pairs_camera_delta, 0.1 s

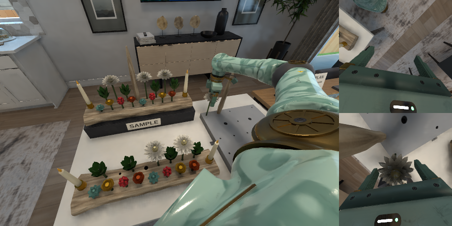R 241 -83 756, 0 72 69, -12 69 -71, 98. L -500 329 87, 0 72 70, -73 48 -49, 110. Base. Head -43 44. Camera 605, 0 -72 -70

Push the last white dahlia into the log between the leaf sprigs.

R: position x=+0 y=+3 z=+3 rotation rx=+0.1 ry=+0.0 rz=+0.0 | L: position x=+0 y=+0 z=+0 | base forward=+0 left=+0 turn_left=+0.0 | head pan=+0.1 tilt=+0.0
